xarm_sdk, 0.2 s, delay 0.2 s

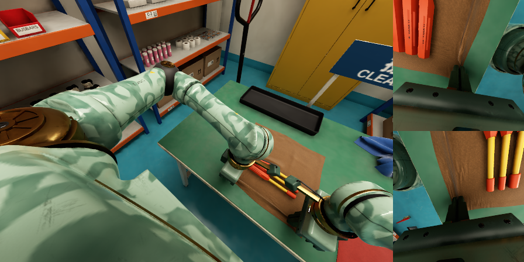R 360 -150 815, 0 0 -100, 100 1 0, 3. L 359 56 815, -1 -1 -100, -100 -2 1, 2. Base. Head 40 53. Camera 166 47 1266, 47 39 -80, 64 -77 0
right.set_servo_cartesian([359.8, -150.0, 814.5, -179.7, -0.2, 90.5])
right.set_gripper_position(20)
left.set_servo_cartesian([358.5, 56.0, 815.1, 179.6, -0.5, -89.0])
left.set_gripper_position(18)
base.move(0.0, 0.0, 0.0)
head.move(39.7, 52.7)

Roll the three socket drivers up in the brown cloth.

right.set_servo_cartesian([370.0, -150.4, 841.3, -173.4, 0.2, 90.5])
right.set_gripper_position(0)
left.set_servo_cartesian([368.5, 56.9, 841.0, 173.0, 0.1, -89.0])
left.set_gripper_position(0)
base.move(0.0, 0.2, 0.0)
